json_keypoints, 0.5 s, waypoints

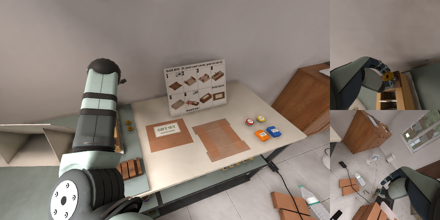R 688 -418 215, 9 -5 -99, 89 -44 10, 6, tips 13 26 105, 13 52 106, 5 37 62, -8 34 55. L 370 751 133, 0 0 -100, 2 -100 0, 22, tips 12 -21 104, 20 -56 105, 5 -57 105, -9 -36 46. Base. Head 42 45. Camera 115 57 683, 52 48 -71, 68 -74 0
{"right": {"points": [678.0, -411.6, 333.9, 676.8, -411.7, 213.2, 700.1, -423.3, 215.8], "thumb": [12.6, 25.8, 104.8], "index": [12.8, 52.3, 105.5], "middle": [5.1, 36.6, 62.4], "ring": [-8.4, 33.8, 55.2]}, "left": {"points": [370.7, 750.7, 252.5, 370.7, 730.0, 132.5, 370.0, 772.1, 132.6], "thumb": [12.0, -21.5, 104.4], "index": [20.3, -55.7, 105.3], "middle": [5.2, -56.7, 105.2], "ring": [-9.1, -36.1, 46.5]}, "base": [0.0, 0.0, 0.000], "head": [0.741, 0.783]}

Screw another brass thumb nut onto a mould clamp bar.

{"right": {"points": [678.1, -411.8, 333.9, 676.7, -411.9, 213.1, 700.1, -423.5, 215.7], "thumb": [12.4, 25.3, 104.3], "index": [13.0, 53.0, 104.8], "middle": [4.7, 36.9, 61.7], "ring": [-8.4, 33.8, 54.6]}, "left": {"points": [370.5, 750.7, 251.3, 370.4, 737.6, 131.2, 370.0, 764.8, 131.3], "thumb": [13.5, -33.3, 101.6], "index": [18.7, -49.8, 103.2], "middle": [4.5, -50.8, 102.9], "ring": [-9.1, -36.2, 46.4]}, "head": [0.739, 0.784]}
